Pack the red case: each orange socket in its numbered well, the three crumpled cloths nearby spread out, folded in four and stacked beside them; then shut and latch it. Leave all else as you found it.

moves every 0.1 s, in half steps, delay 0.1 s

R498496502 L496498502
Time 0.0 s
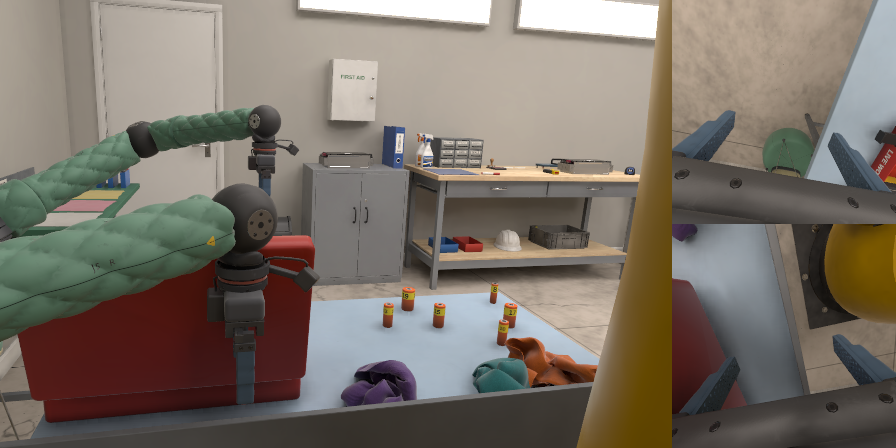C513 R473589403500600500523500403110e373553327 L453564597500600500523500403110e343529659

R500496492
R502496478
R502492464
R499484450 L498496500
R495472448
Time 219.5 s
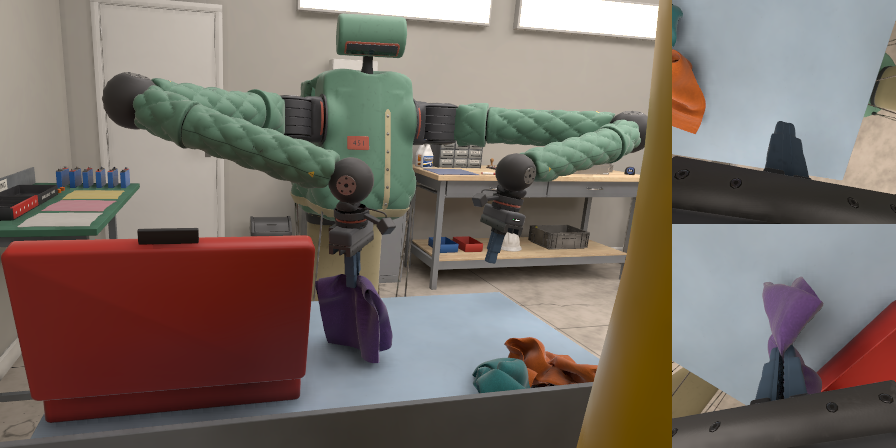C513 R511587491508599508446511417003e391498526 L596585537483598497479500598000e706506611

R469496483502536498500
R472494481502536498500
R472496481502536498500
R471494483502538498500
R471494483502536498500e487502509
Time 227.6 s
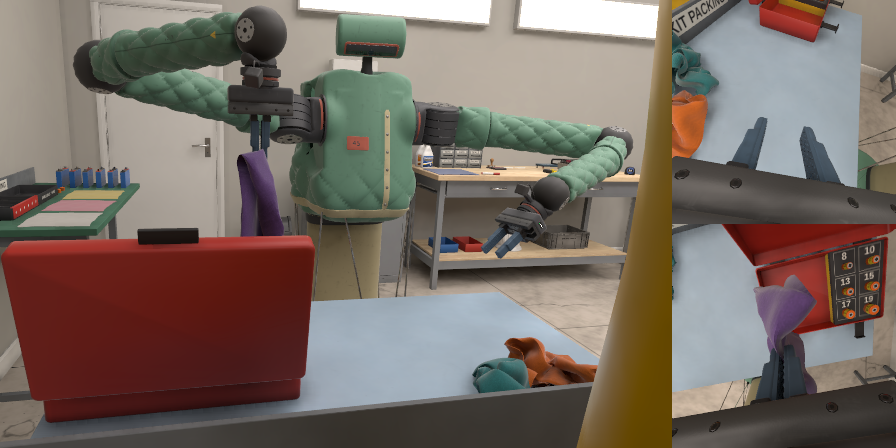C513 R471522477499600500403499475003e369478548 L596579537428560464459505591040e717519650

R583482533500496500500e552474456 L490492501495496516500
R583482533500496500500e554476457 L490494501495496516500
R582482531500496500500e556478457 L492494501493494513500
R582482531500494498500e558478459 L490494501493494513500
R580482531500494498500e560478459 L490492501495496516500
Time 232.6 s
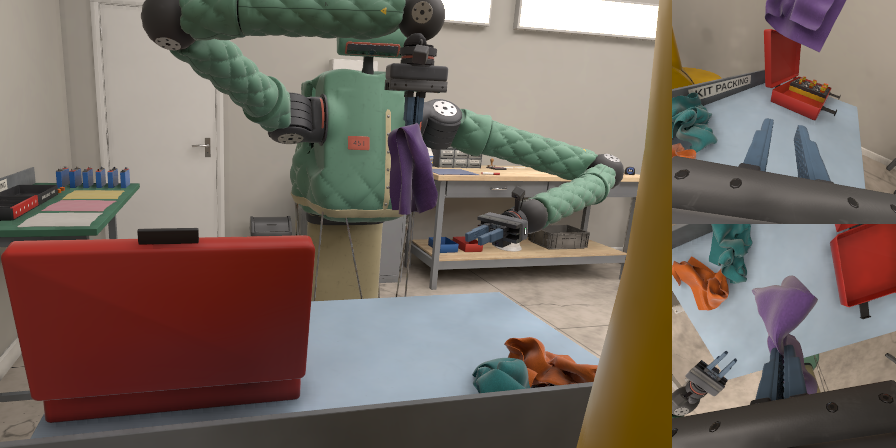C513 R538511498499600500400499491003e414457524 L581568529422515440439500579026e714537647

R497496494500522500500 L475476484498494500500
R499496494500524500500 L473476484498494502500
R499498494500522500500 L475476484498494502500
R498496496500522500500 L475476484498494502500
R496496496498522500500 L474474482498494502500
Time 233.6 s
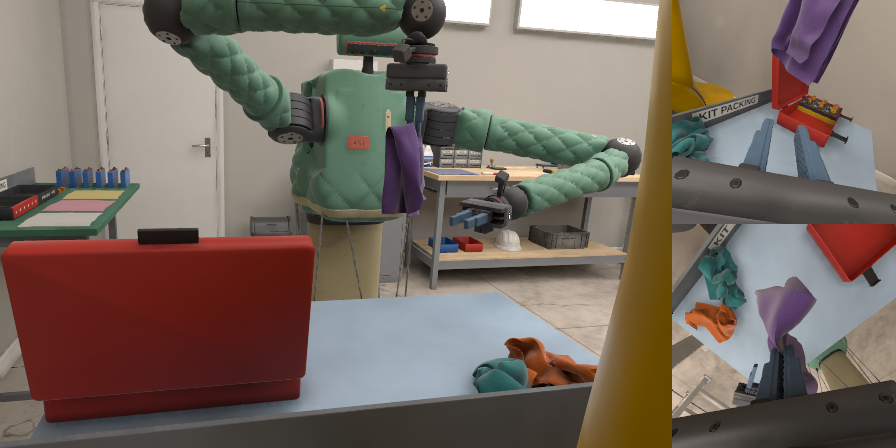C513 R539511494500600500406500534003e416453525 L569556518428509431431501572026e710524624

R497496494500522500500 L475476484498494502500
R497496494500522500500 L475476484498494502500e484498458
R498496496498522500500 L475476484498494502500e482500458
R498496496498520500500 L477478484498494502500e483498460
R498496496500518500500 L479480486498494502500e483498462
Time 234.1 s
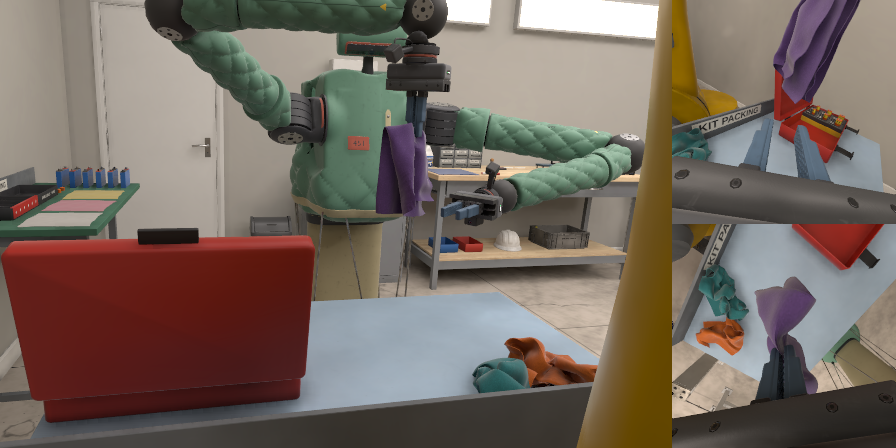C513 R539510492500600499415500552003e416451526 L563550512432506427427501568026e707521614

R498498498500516498500 L481480488e487498469
R496498498500514498500 L483484490500496500500
R496498500500512500500 L487486493498496502500
R496498500500510500500 L488488497
L492492497
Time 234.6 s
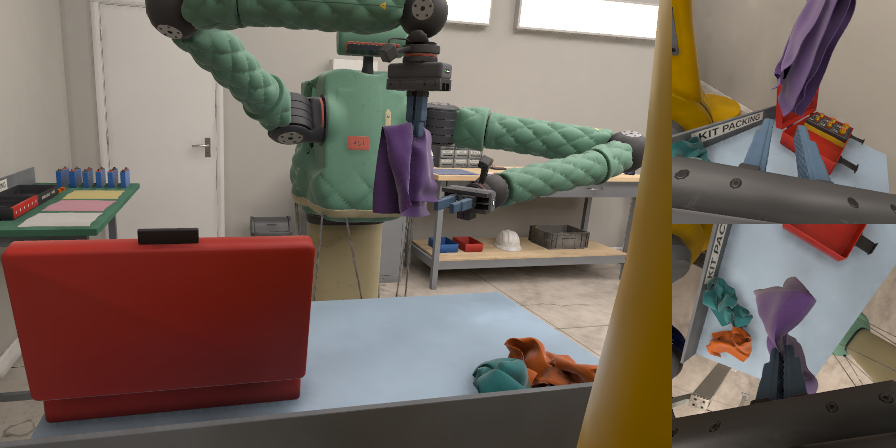C513 R539511491500600500422500562003e417451526 L559547510434505425425500566026e705520608

R498496502500504500500 L494492497500498500500
hold
L496496502
hold
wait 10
L496494500500500500497
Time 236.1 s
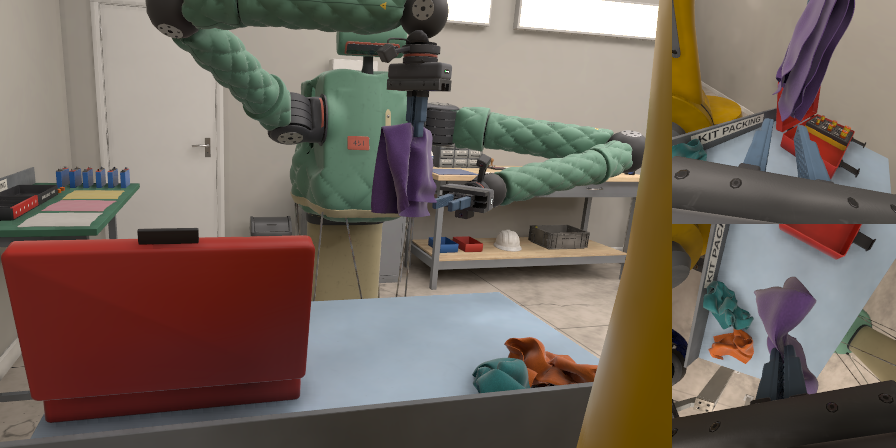C513 R539510490500600500423500564003e417451526 L559546509435505424424500565026e704519607

L495490493
L493484485
L492478477e486480473
L488474473e487462467
L487474471e483464464
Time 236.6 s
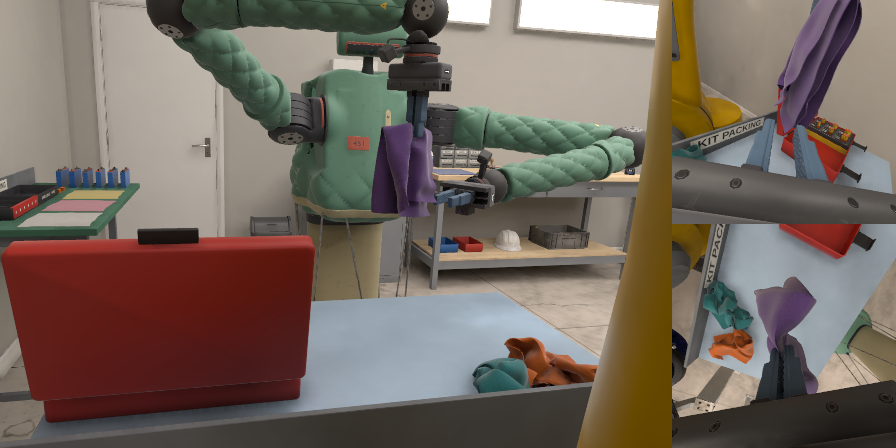C513 R539510490500600500423500564003e417451526 L557542503435504424424500565023e702513602

L483478468e477470460
R498496502 L479486468e476470454
L475490468e472478453
L471498469e470496453
L470498471e472508457
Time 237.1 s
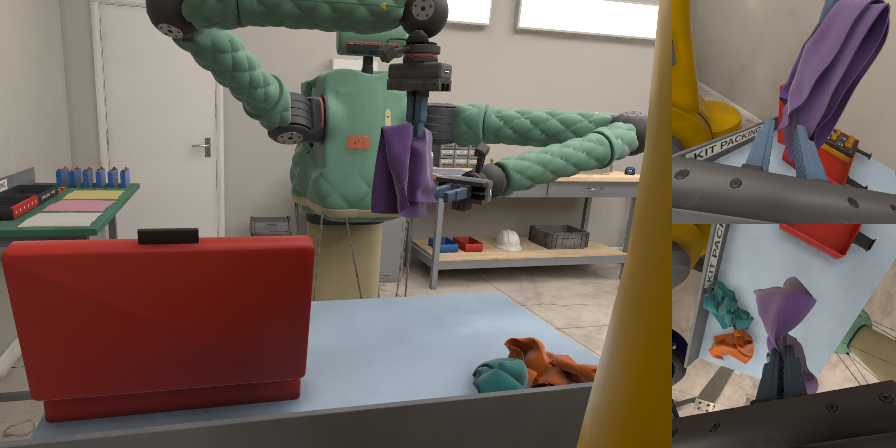C513 R539510490500600500423500564003e417451526 L552540494435504424424500565023e696506592

L476498478e477508466
L481498484
L489498491
hold
L498496502
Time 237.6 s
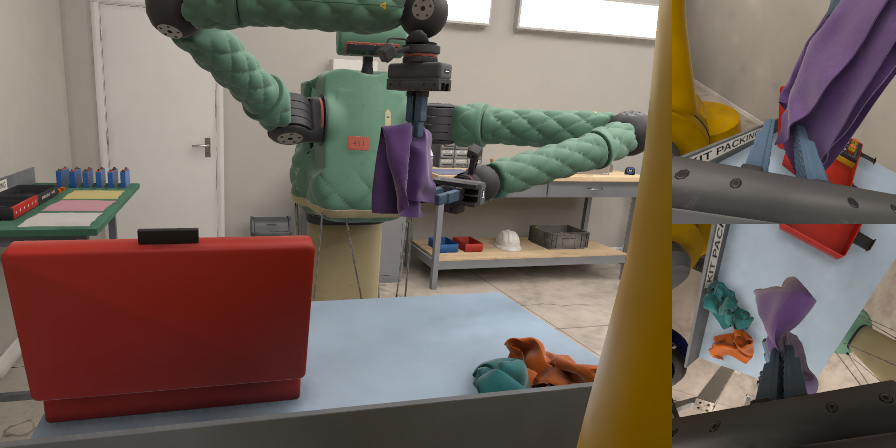C513 R539510490500600500423500564003e417451526 L548540490435505424424500565023e693506587

hold
hold
hold
hold
hold
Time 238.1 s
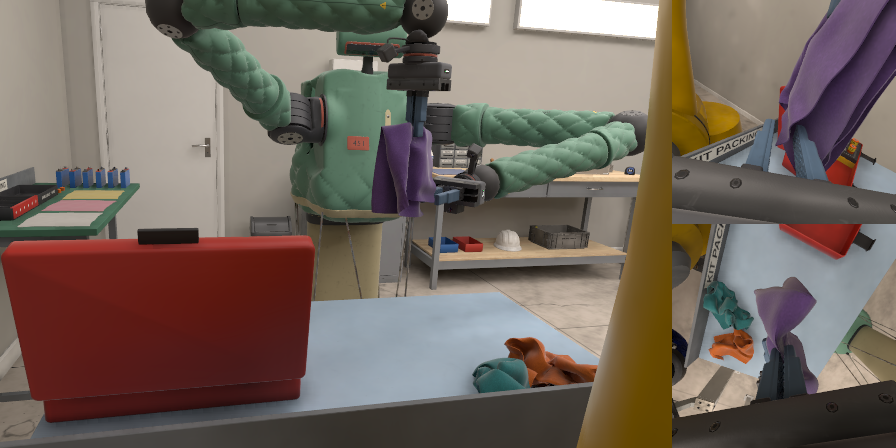C513 R539510490500600500423500564003e417451526 L548540490435505424424500565023e693506587

hold
hold
hold
L498496502500500500477
hold
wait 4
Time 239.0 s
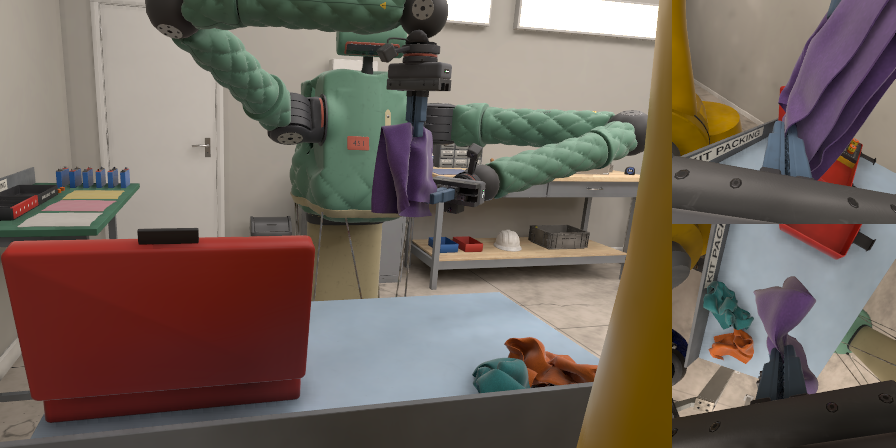C513 R539510490500600500423500564003e417451526 L548540490435505424424500565002e692506587

hold
hold
R498498502500500500533
hold
hold
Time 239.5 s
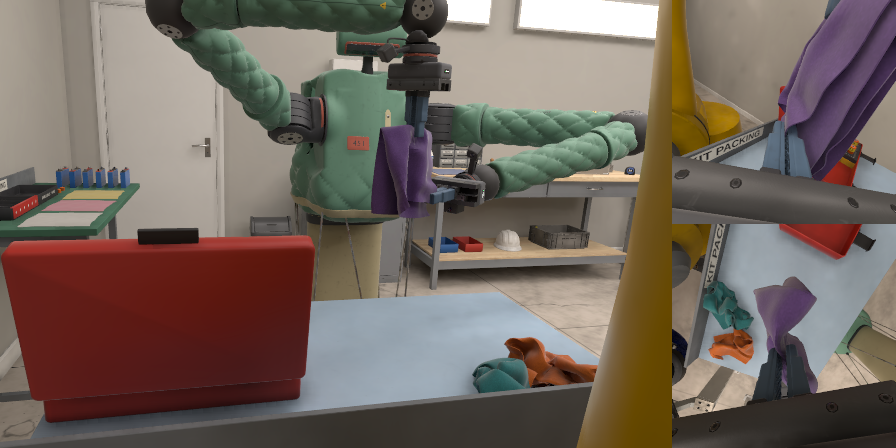C513 R539510490500600500423500564030e417451526 L548540490435505424424500565002e692506587

hold
R500496504
hold
hold
hold
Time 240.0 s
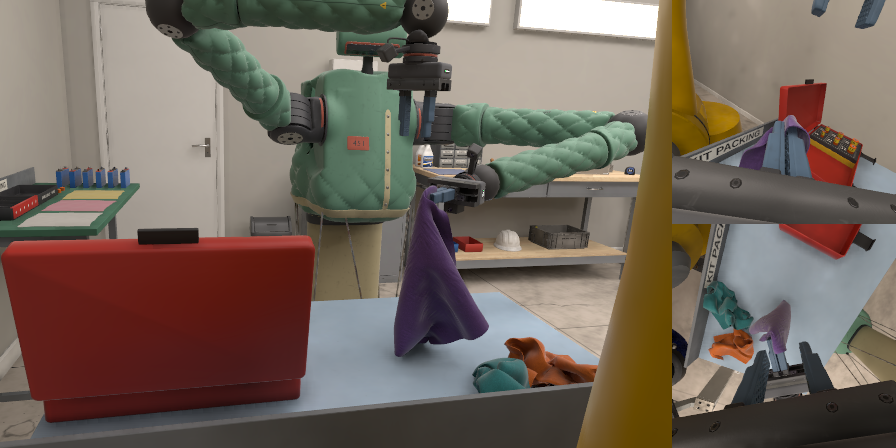C513 R539510490500600500423500564036e417451526 L548540490435505424424500565002e692506587

hold
hold
hold
hold
hold
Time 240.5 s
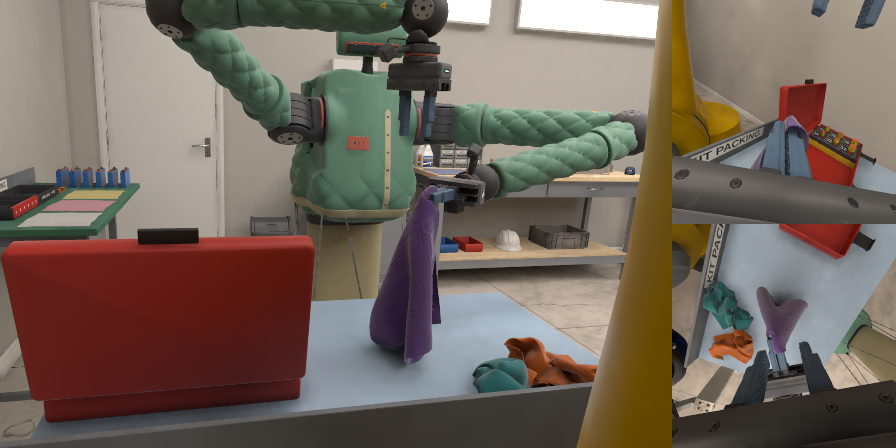C513 R539510490500600500423500564036e417451526 L548540490435505424424500565002e692506587

hold
hold
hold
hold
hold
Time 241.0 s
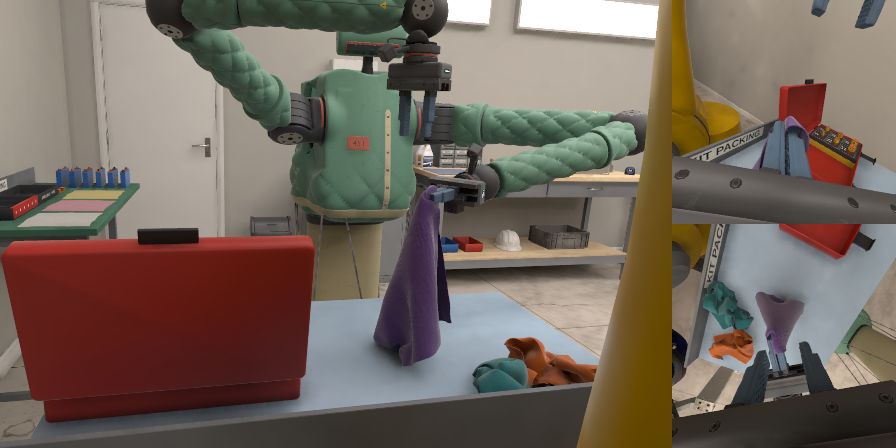C513 R539510490500600500423500564036e417451526 L548540490435505424424500565002e692506587

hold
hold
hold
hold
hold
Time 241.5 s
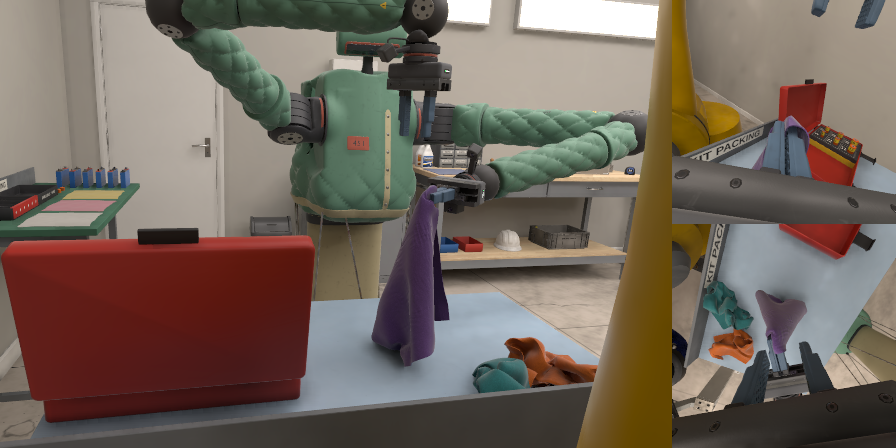C513 R539510490500600500423500564036e417451526 L548540490435505424424500565002e692506587

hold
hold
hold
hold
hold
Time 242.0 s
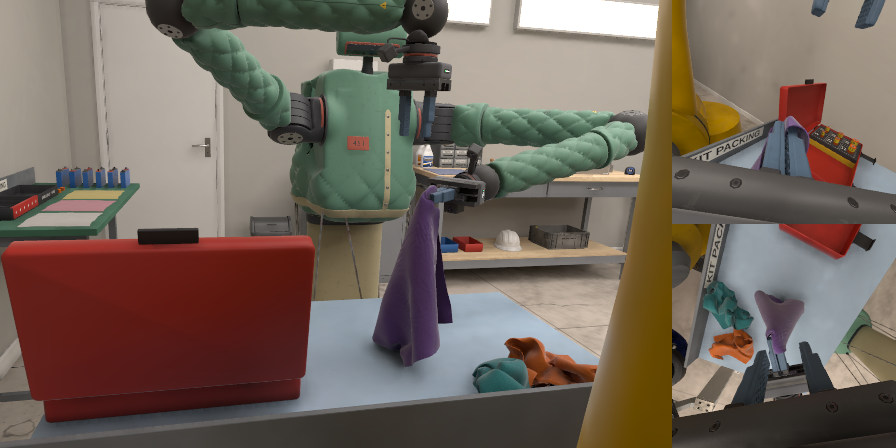C513 R539510490500600500423500564036e417451526 L548540490435505424424500565002e692506587

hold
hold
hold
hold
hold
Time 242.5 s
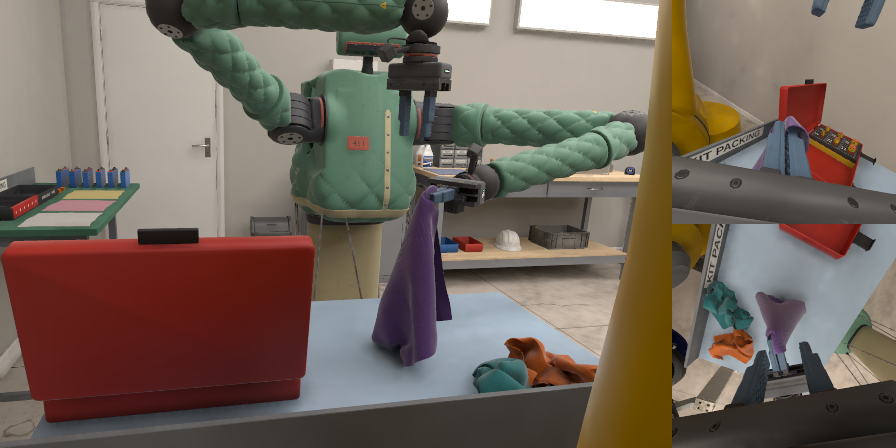C513 R539510490500600500423500564036e417451526 L548540490435505424424500565002e692506587

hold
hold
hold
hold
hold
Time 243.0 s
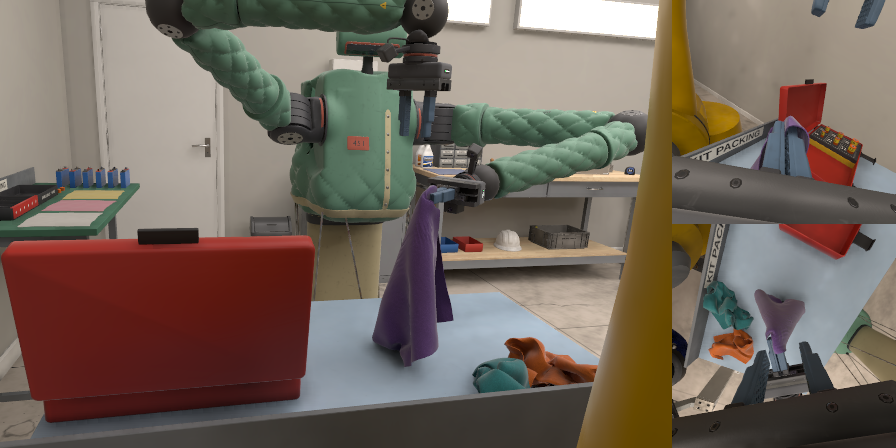C513 R539510490500600500423500564036e417451526 L548540490435505424424500565002e692506587

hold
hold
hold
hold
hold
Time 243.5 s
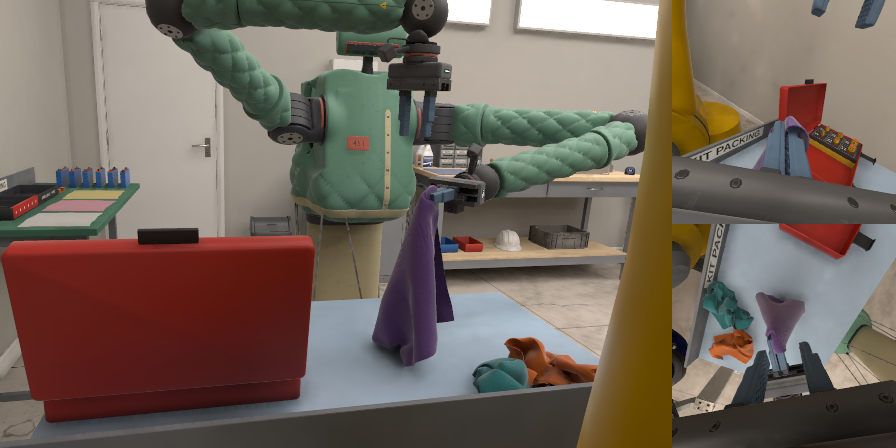C513 R539510490500600500423500564036e417451526 L548540490435505424424500565002e692506587

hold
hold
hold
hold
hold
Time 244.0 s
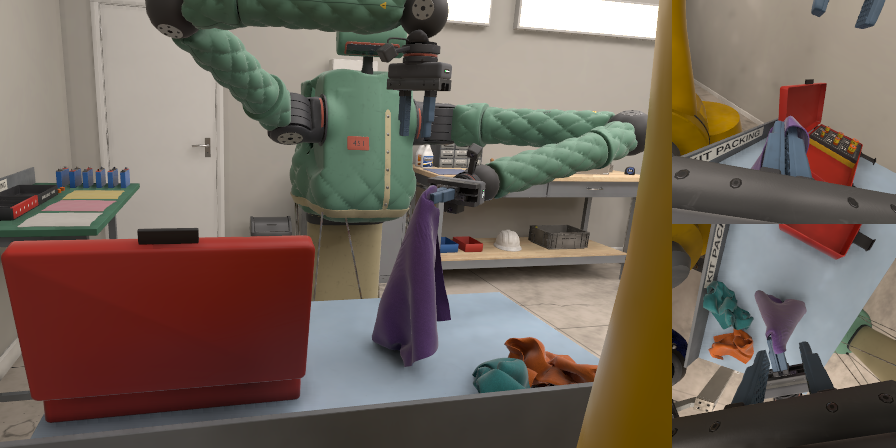C513 R539510490500600500423500564036e417451526 L548540490435505424424500565002e692506587

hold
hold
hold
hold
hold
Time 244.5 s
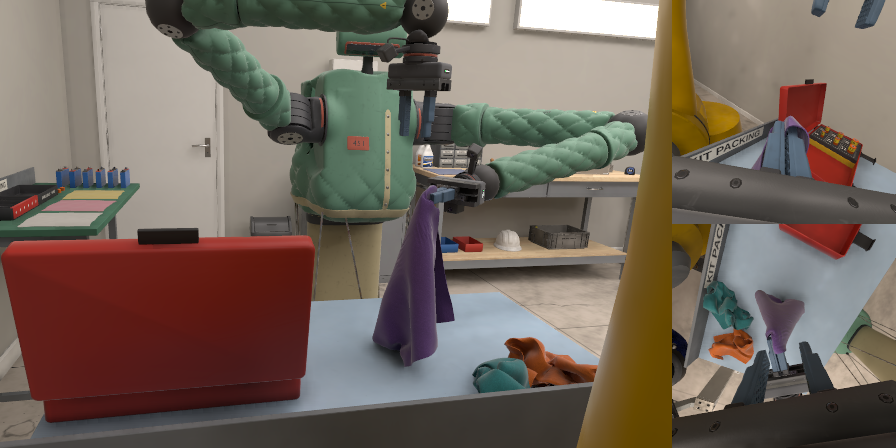C513 R539510490500600500423500564036e417451526 L548540490435505424424500565002e692506587

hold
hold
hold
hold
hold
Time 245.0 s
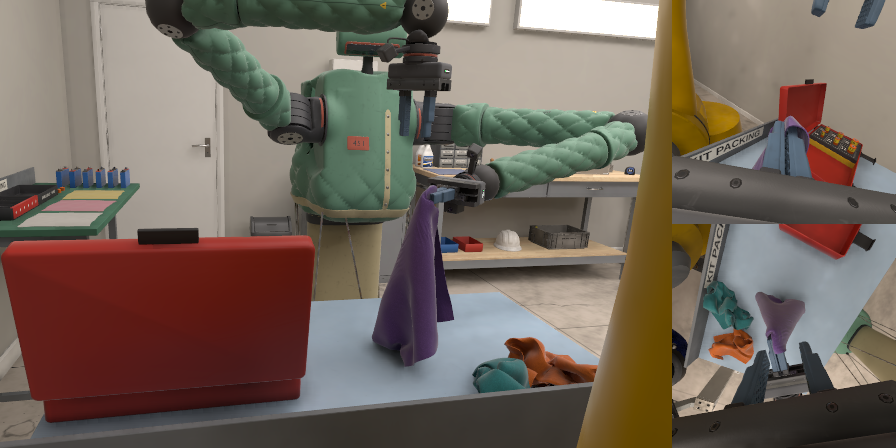C513 R539510490500600500423500564036e417451526 L548540490435505424424500565002e692506587

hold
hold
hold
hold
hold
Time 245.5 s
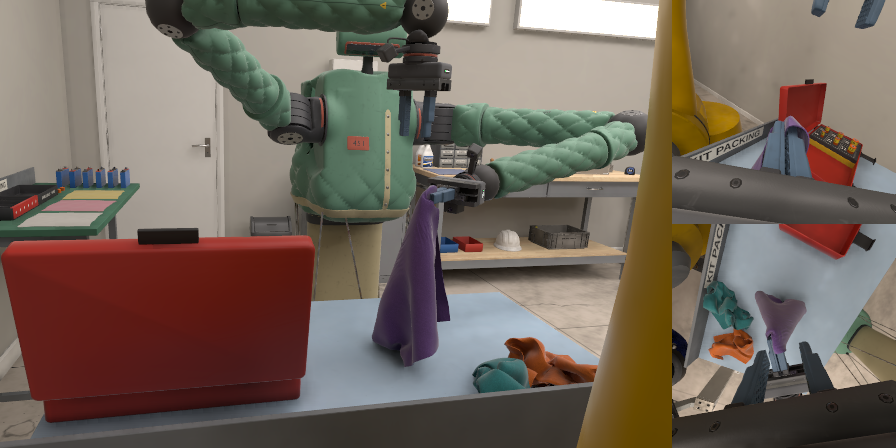C513 R539510490500600500423500564036e417451526 L548540490435505424424500565002e692506587

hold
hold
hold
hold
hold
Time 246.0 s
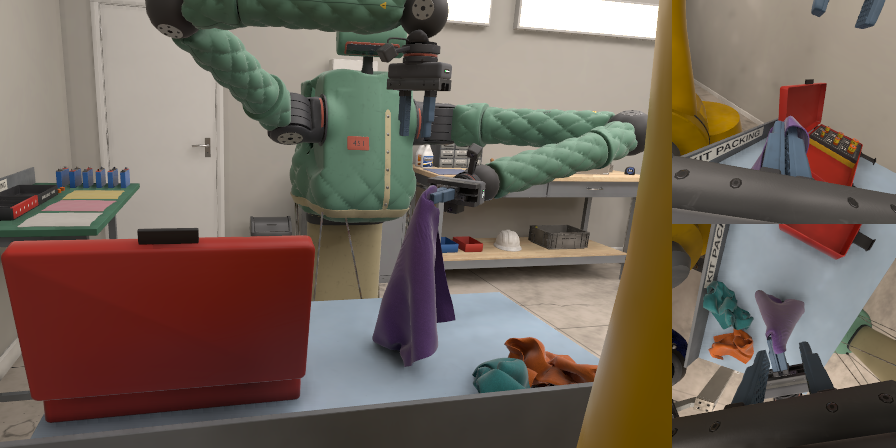C513 R539510490500600500423500564036e417451526 L548540490435505424424500565002e692506587

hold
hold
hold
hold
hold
